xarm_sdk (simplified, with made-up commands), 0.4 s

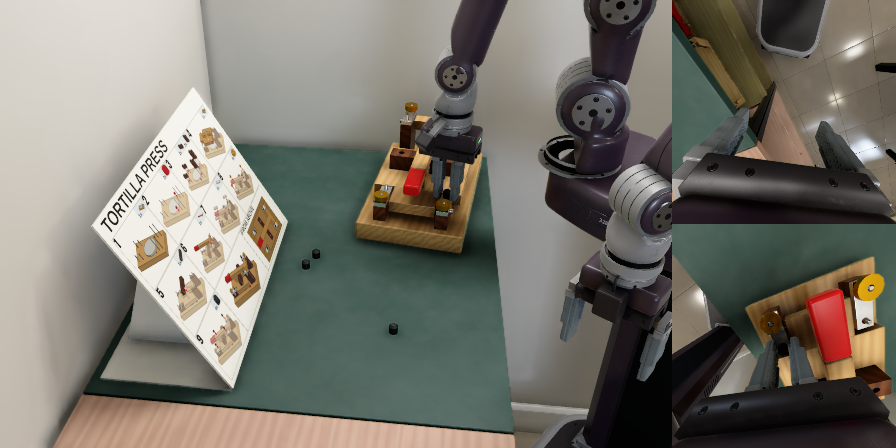R 161 -371 949, 0 0 -100, 30 -95 0, 20. L 350 14 955, 0 0 -100, 0 100 0, 94. Base. Camera 1078 224 1602, -61 -57 -56, -68 73 -1
right.set_servo_cartesian([161.5, -371.5, 949.2, -179.8, 0.1, 17.3])
right.set_gripper_position(176)
left.set_servo_cartesian([349.8, 14.2, 954.5, -180.0, 0.0, 180.0])
left.set_gripper_position(850)
base.move(0.0, 0.0, 0.0)

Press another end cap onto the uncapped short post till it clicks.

right.set_servo_cartesian([161.5, -371.8, 964.1, -179.8, 0.1, 17.3])
left.set_servo_cartesian([349.9, 13.9, 954.2, -179.9, 0.0, 180.0])
